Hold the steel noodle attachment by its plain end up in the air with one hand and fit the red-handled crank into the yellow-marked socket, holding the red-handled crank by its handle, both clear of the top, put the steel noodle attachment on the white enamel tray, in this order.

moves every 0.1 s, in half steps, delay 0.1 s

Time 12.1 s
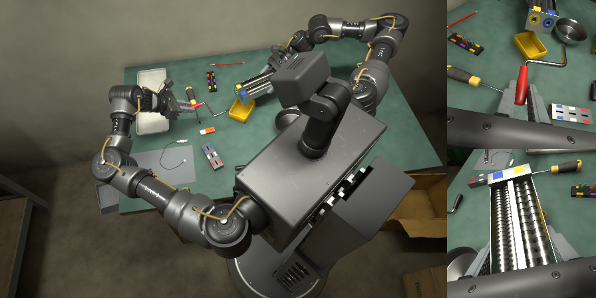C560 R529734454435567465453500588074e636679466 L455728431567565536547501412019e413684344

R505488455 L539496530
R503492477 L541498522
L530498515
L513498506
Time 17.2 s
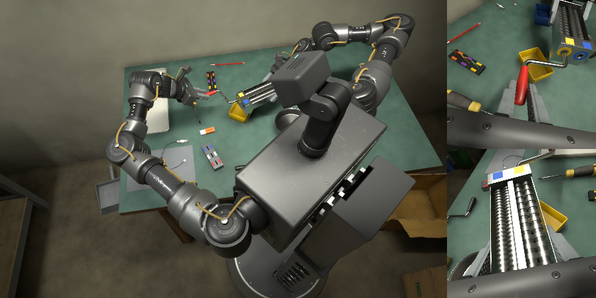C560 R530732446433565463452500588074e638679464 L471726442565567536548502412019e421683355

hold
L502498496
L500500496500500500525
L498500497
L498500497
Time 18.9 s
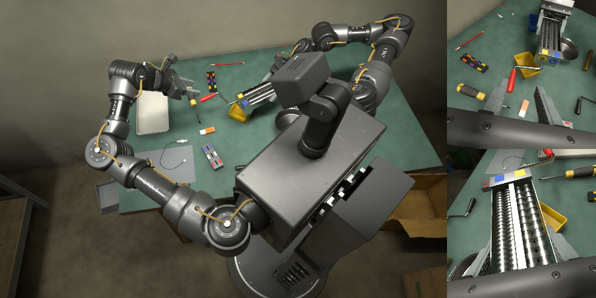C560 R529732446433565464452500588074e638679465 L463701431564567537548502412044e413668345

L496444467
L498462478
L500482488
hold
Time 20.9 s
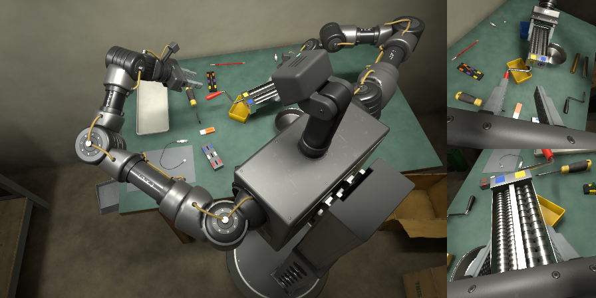C560 R539732447431565469459500591074e652678455 L471692433568567531540501408044e413662355

B500500439
L502500499 B500500433
B500500427
B500500423
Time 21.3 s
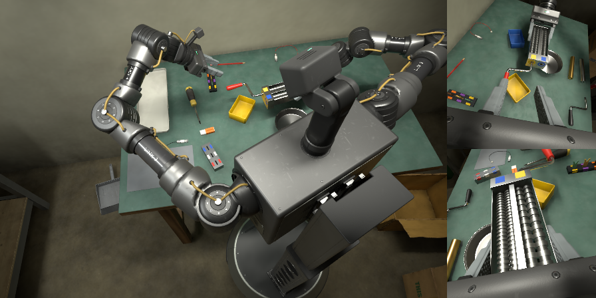C560 R562732447426565483477500597074e675678433 L492692446572567518522501403044e421662382

B500500420
R501494497 L501498497 B500500417
B500500417
B501500419
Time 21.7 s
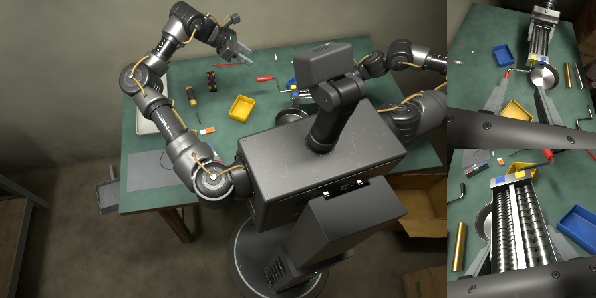C560 R587732443424565498498500600074e692678409 L518692456574567502502501400044e433662404

B501500421
B500500426
B500500430
B500500438
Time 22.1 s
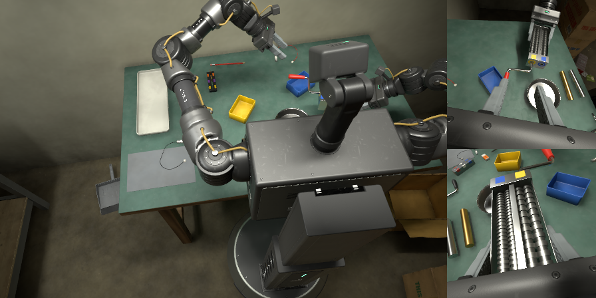C560 R615732430426565518524500597074e709678367 L553692461572567483476501403044e459662434

B500500446
B500500453
B500500464
R496494500 L495500499 B500500473
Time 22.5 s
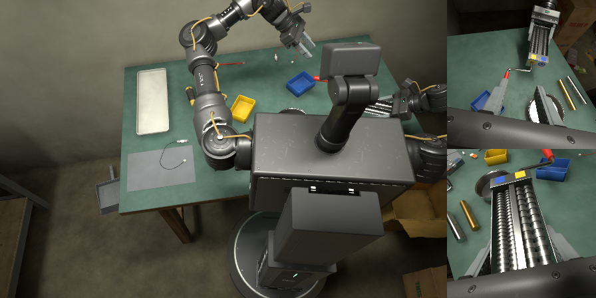C560 R630732419430565529538500592074e713678344 L573692459569567472462501408044e475662446

L495498499 B500500483
R494494501 L493498500 B499500493
R497494502 B492500499
B481500501
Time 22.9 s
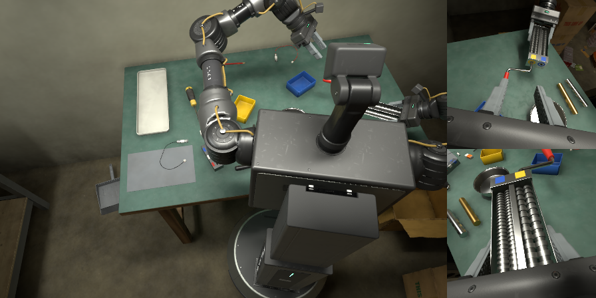C560 R634732416431565532542500591074e713679339 L578692457567567469458501409044e478662447

B467500501
B455500501
B447500501
B440500501
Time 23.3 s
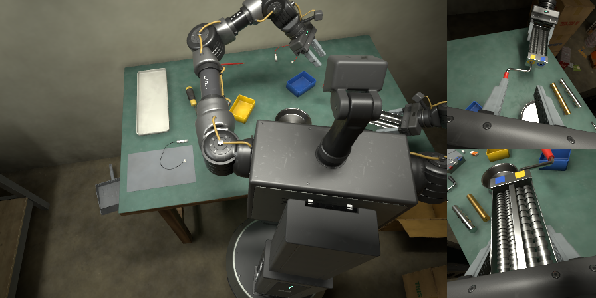C560 R631732401431565532542500591074e710679322 L575692443567567469458501409044e475662430

B436500501
B436500501
B438500501
B443500500
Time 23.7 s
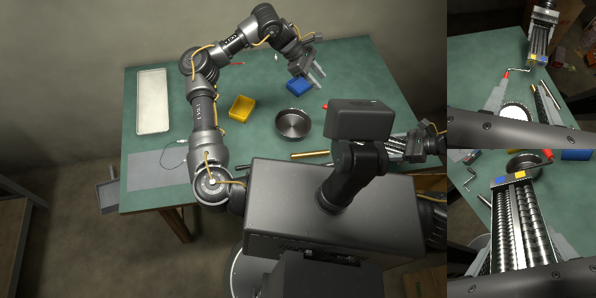C560 R627732375431565532542500591074e706679296 L571692416568567470458501409044e471662404

B451500500
B462500500
B475500500
B488500500
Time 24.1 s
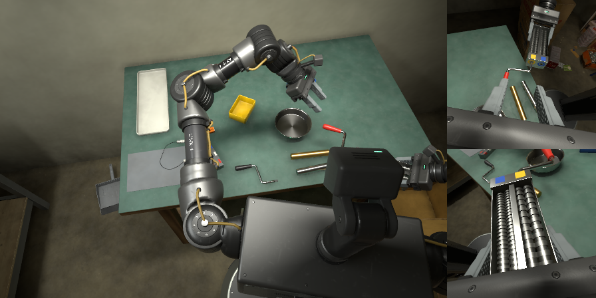C560 R624732355431565532542499591074e704679279 L568691396568567470458502409044e468662387

B497500503
B501500509
B501500517
L498498497 B500500525
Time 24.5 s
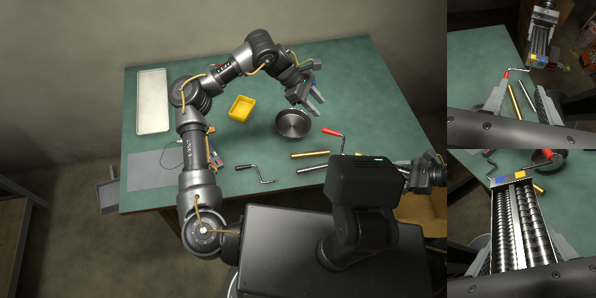C560 R623732355431565531541500591074e703679280 L566692396568567470459501409044e467662385

R495492496 L495498496 B500500532
B500500540
R497494502 B500500547
B500500554
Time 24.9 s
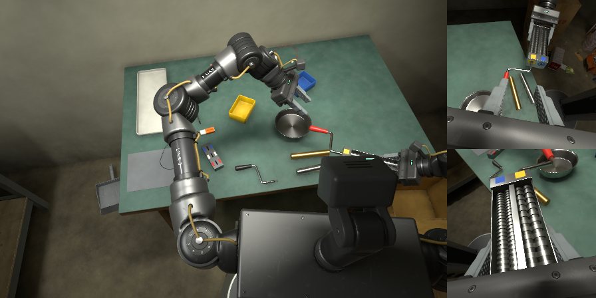C560 R614732362428565525532500595074e701679295 L554692397570567477467502405044e456662378

B500500560
L496498498 B500500566
R496494498502498503500 B500500570
L496498498500498500500 B500500574
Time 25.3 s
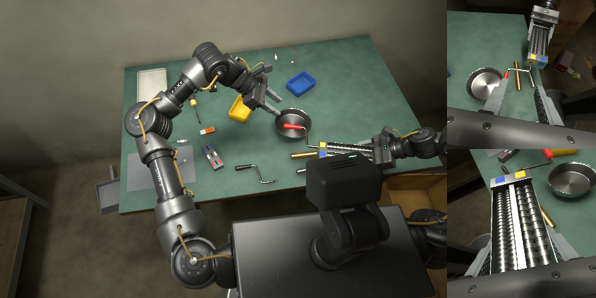C560 R593732375425565510513500599074e690679330 L527692397574567491487501401044e433662356

B500500579
B500500581
B500500584
B500500584
